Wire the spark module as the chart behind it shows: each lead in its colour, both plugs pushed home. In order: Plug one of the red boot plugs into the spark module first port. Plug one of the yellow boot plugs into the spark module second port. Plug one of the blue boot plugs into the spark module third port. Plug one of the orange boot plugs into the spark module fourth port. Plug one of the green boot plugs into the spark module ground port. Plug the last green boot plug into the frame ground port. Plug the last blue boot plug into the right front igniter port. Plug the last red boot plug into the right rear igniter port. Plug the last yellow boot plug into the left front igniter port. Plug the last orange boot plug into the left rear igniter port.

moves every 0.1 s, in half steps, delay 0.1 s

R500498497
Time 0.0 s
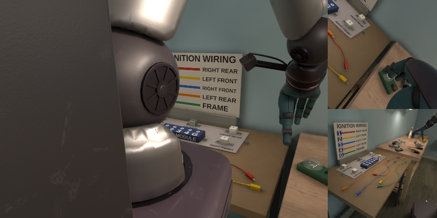C520 R568564379500600500540500592096t515488623i521606624m504606625r487607622l472604602e515437340

B501503500
B504509499
B509519498
B513529498
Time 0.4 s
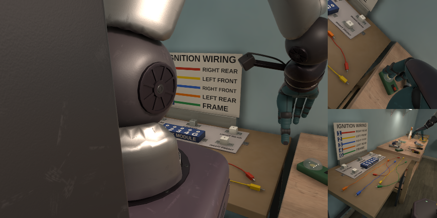C520 R567563380500600500541500591096t515488623i521606624m504606625r487607622l472604602e514437341

B517538498
B521545497
R497500500 B524551496
B525555496
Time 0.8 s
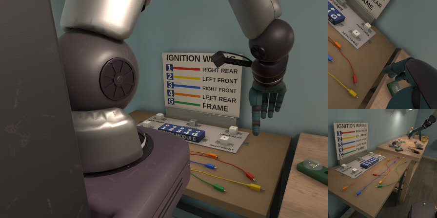C520 R554563394500600500541500591096t515488623i521606624m504606625r487607622l472604602e503437354

B527558496
B528561495
B528562495
B528560495
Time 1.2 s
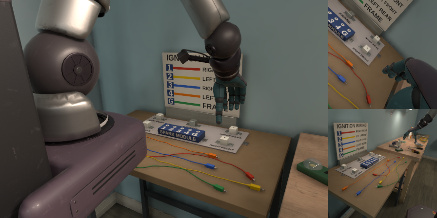C520 R535564417500600500543500590096t515488623i521606624m504606625r487607622l472604602e481437380

B527557496
B525554496
B522549496
B519542497
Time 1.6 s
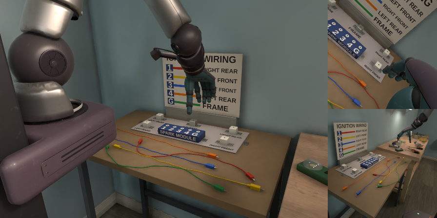C520 R521564434500600500544500590096t515488623i521606624m504606625r487607622l472604602e468437395

B515534498
B511525498
B507516498
hold
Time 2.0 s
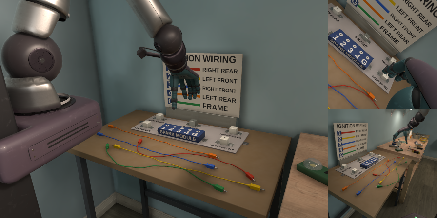C520 R511563445500600500544500590096t515488623i521606624m504606625r487607622l472604602e457437408

hold
hold
hold
hold
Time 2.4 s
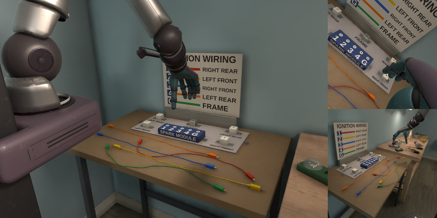C520 R511563445500600500544500590096t515488623i521606624m504606625r487607622l472604602e457437409

hold
hold
hold
hold
Ri499500500m500495500r500499500
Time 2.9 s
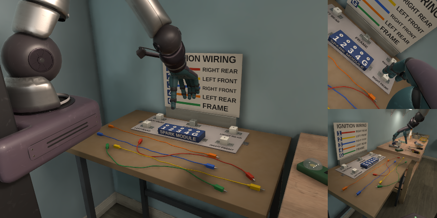C520 R511564445500600500544500590096t515488623i521606624m504606625r487607622l472604602e457437409

Ri497500500m500471496r500482501l500495503
Ri495500500m501446477r501452490l503467506
Ri495500500m502446460r502437461l507440489
Rm502467455r502455449l507442460
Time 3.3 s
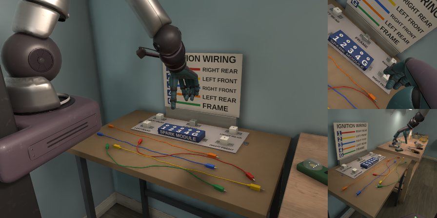C520 R511564445500600500544500590077t515488623i517605624m505555605r488559611l476571608e456437409

Rm501489470r501481460l502468454
Rr501497479l501494468
Rr501499493l501501491
Rr501500495l501500498
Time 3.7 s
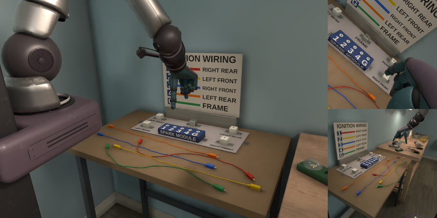C520 R511563445500600500544500590072t515488623i515605624m506544575r490540569l478539562e456437409

Rr500500498l500500498
Rl500500498
Rl500500498
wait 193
R504500495504500495500t500508502i500486502
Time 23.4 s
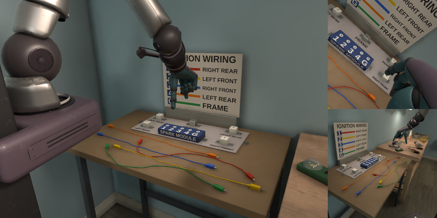C520 R511563445500600500544500590072t515488623i515605624m506544575r490540566l478539560e456437409

R510500493509500487500t500512502i500483502
R523504489516502477500t500512501i500485501
R535510486521504468500t500511500i500489500
R547520482518506461500t500509500i500489500
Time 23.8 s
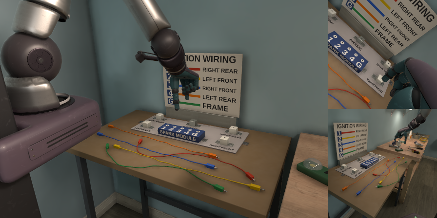C520 R514564445509599506544490589051t515500625i515589626m506544575r490540566l478539560e458438409

R552532483514508456500t500511500i500489500
R552544486510512455500t500510500i500496500
R548552488506514455500t500509500i500495500
R545556488501518454500t500498500i500498500
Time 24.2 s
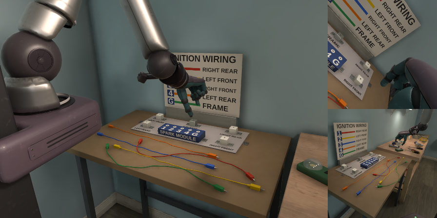C520 R524570443534593514544471585034t515512625i515578626m506544575r490540566l478539560e466445418

R544556490496520455500t500506499i501487498m500500498r500501499l500500499
R543556492492524457500t500503500i500499500m500500499l501500500
R544556494489526460500
R544556494486528465500t500505500i500499500
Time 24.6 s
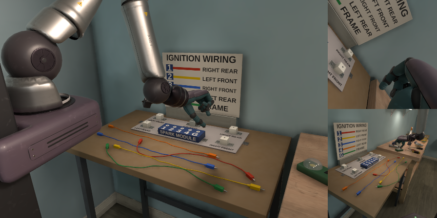C520 R533580441558581506545462580026t515516625i516572625m506544573r490540566l479539559e475462433

R544558494482530470500t500502500i500502500m500500501r500500501
R545558496479534475500
R547556497478536479500i499503500
R547556500476538485500
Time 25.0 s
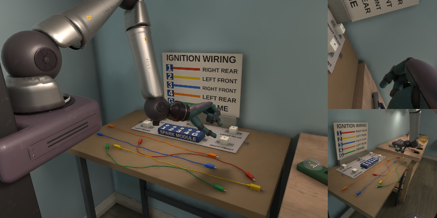C520 R543591440572567482555462575026t515519625i516575625m506544574r490540566l479539560e475482448

R547556500476540492500
R548556498477540501500
R550554499478542506500
R551554497482540512500
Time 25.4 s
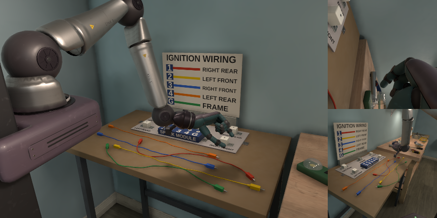C520 R551599438567561458569470566026t515519625i515575625m506544574r490540566l479539560e473490453

R551554497486540517500
R549554491489540522500
R543550484491538526500
R535544479495536528500
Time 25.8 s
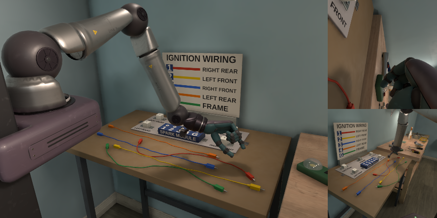C520 R559609437548562438586483549026t515519625i515575625m506544574r490540566l479539560e476498454

R526536477497532528500
R517524480499524522500
R509514484499516514500
R501506491500508507500
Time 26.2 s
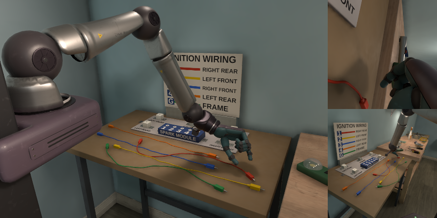C520 R563616433526566430594498533026t515519625i515575625m506544574r490540566l479539560e485501447

hold
R498498499
hold
hold
hold
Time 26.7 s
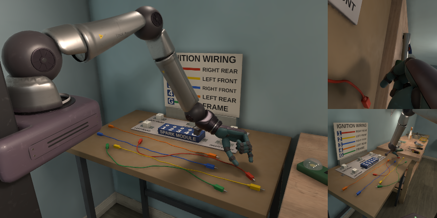C520 R563616432523567429595500530026t515519625i515575625m506544574r490540566l479539560e487501445

hold
R498498496
hold
hold
R500498497
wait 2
R500500497
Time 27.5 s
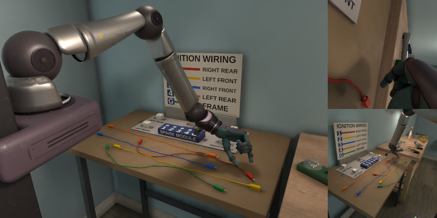C520 R563616432523567429595500530026t515519625i515575625m506544574r490540566l479539560e487501445

R500502493
R501504491500500503500
R504504488499500504500
R504504488499500504500
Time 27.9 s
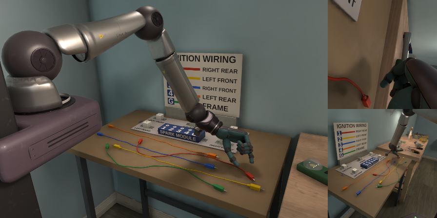C520 R563617431522567429595501530026t515519625i515575625m506544574r490540566l479539560e488501445

R504506488499500504500
R504506488499500504500
R504506488499500504500
R504506488499500504500
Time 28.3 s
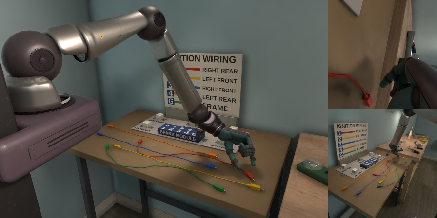C520 R564618429520567429595504530026t515519625i515575625m506544574r490540566l479539560e489501444

R504506488499500504500
R504506488
R503508490498500503500
R503508490499500504500
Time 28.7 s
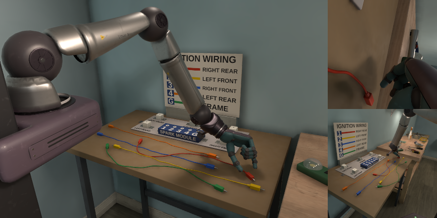C520 R565619427519567428595506530026t515519625i515575625m506544574r490540566l479539560e491502442

R503508490499502504500
R503506490
R501508488499500502500
R500508490
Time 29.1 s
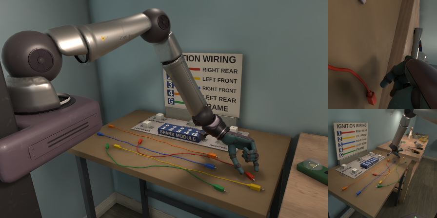C520 R566621426516567428595508530026t515519625i515575625m506544574r490540566l479539560e492503441

R501508491
R499506494
R500506497
R498504499
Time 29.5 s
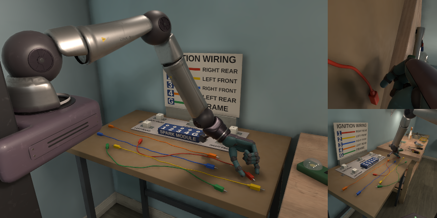C520 R566623424517567427595509530026t515519625i515575625m506544574r490540566l479539560e493504440

R498504499
R498504499
R498504499
R498504499
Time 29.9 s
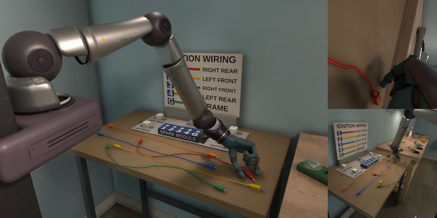C520 R566624424517567427595509530026t515519625i515575625m506544574r490540566l479539560e493505440

R498504499
R498506499
R498498499
hold
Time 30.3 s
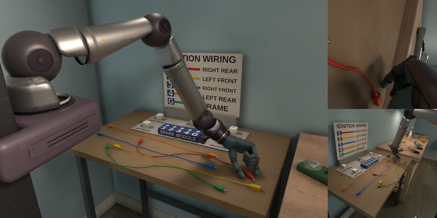C520 R566624424517567427595509530026t515519625i514575625m506544574r490540566l479539560e493506440

hold
Ri501500501
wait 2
R498500496503500492500t500506500i500494500
R497502498506500485500i500493500
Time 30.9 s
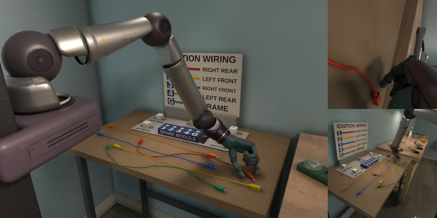C520 R566624424517567427595509530026t515519625i515575626m506544574r490540566l479539560e493506440

R495502496506500485500i500493500
R497502498t500505500i500493500
Rt499505500i500493500
R500500497i500492499
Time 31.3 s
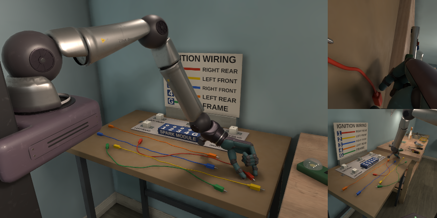C520 R566624424522568430595501530016t515525625i515568626m506544574r490540566l479539560e491507443

Rt500505499i501491499
Rt500505500i501492500
Rt500505500i501494500
Ri501493499
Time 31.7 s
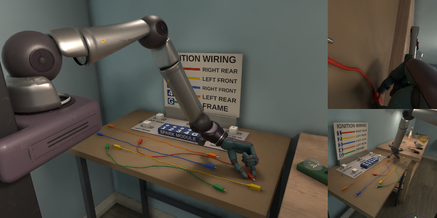C520 R566624424522567430595500530005t515531624i516559626m506544574r490540566l479539560e491507443

Rt500503500i501492499
Rt501505498i502491497m500500499r500500499l500500499
Rt501511496i502487495m500500497r500500497l500500498
Rt502517494i503483493l500500497
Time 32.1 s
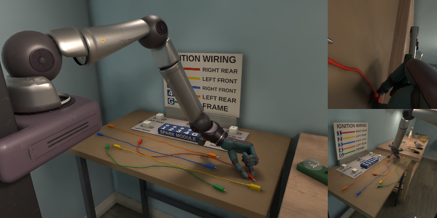C520 R566624424522567430595500530003t515532625i516556627m506544574r490540566l479539560e491507443

R498492499t502521493i503481492m500500497r500500497l501500497
R497478500i504480492m500500497r500500497
R495454504504498501500t502517494i503482493m500500497r500500497l501501497
R488436513511494505500t502511497i502488496m500500497r500500497
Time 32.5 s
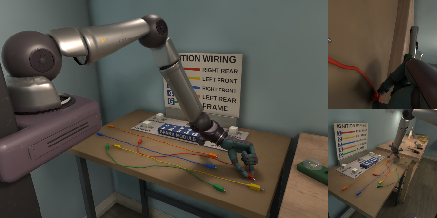C520 R566623424522567430595500530001t515533624i516556626m506544571r490540563l479539556e491506443

R475430534522490511500t502509498i502490497m500500497r500500497l500500498
R465436556528488515500m500500497r500500497l500500498
R452454574533486519500m500500497l500500498
R448468583534484522500t501510497m500500497r500501498l500501498
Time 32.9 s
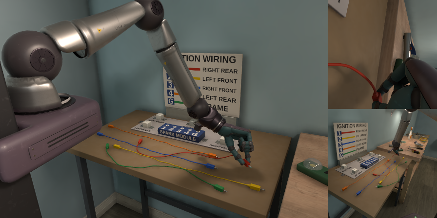C520 R562612430522576438594502535002t515533625i516556626m506544567r490540559l479539554e488491442

R445478586535482523500
R445480586534484525500t501511497i501489496m500501498l500501499
R445482586534484525500t501510497i501490496r499501499l500501499
R445480586533484526500i502489496
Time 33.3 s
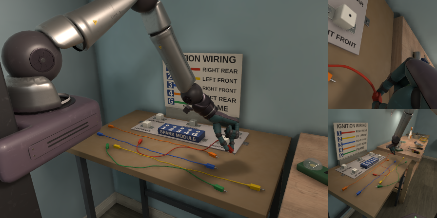C520 R553608446516589458589506545002t515533624i516556626m506544564r491541557l479540552e485480438

R448480586531482525500i502490496r499501499l500501499
R447482587531482525500r500501499
R448484586533482526500r500502499
R447482587533482526500t502512497i502488496
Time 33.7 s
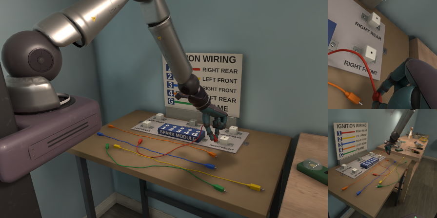C520 R543605463505597477582510556003t515533624i516556626m506545563r490542556l478542551e486474433

R448482586533482526500t502514496i502486495
R448482589530482527500t502516495i502484494
R450484587530482527500t502513496i502485495m500500499
R448484589533482526500t502515495i503483494
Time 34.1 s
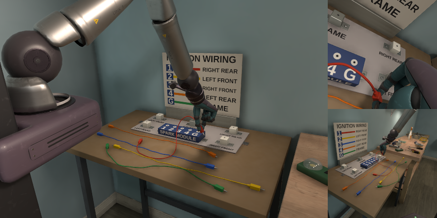C520 R533603479490599496574510567002t515534624i516556626m506545563r490543556l478542550e491473425

R450484587533482526500t502513496i503485495
R450482587533482526500t502515495i502484494
R448484589532484528500t502517494i502482492e524542498
R448488589531484529500t502519493i502480491
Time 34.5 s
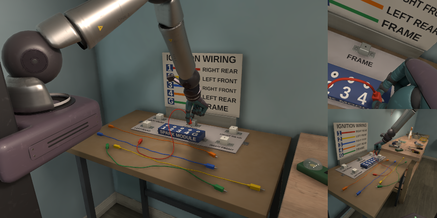C520 R522600498471595514563508577002t515534624i517556626m506545562r490543556l478542550e498480420

R449500584531484529500t503520493i503479491
R449514577529484528500t503518494i500481492
R456532557526484529500t506519493i498479490
R469544537525486528500t507519493i501479491
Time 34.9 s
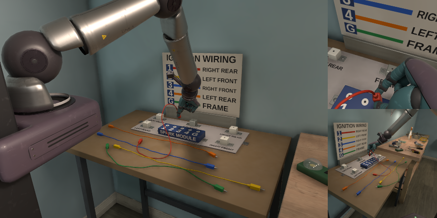C520 R512600513453584526554504584001t513534624i520556626m506545562r490543556l478542550e502492423

R480542518519490521500t507519493
R488532506514494515500t508519493
R493514503509496509500t507516495i498481492
Rt507510497i496487495
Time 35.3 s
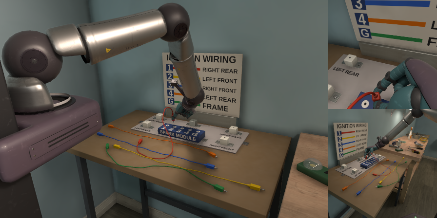C520 R509606517442575531548501588000t514535624i522555626m506545562r490543556l478542550e505502422

R498500499t506508498i496489496
hold
Rt502509497i500489496
Ri500490496
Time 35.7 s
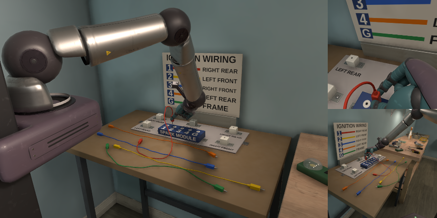C520 R508607518440574532547501588003t518533625i517556626m506545562r490543556l478542550e505504422

hold
hold
hold
Rt499510497i501491497
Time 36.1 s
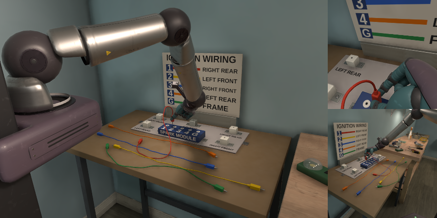C520 R508607517440574532547501588003t518533624i516556626m506545562r490543556l478542550e505504422

R494498501
R490500503501500498500
R488500503505500496500
R488500503506500495500
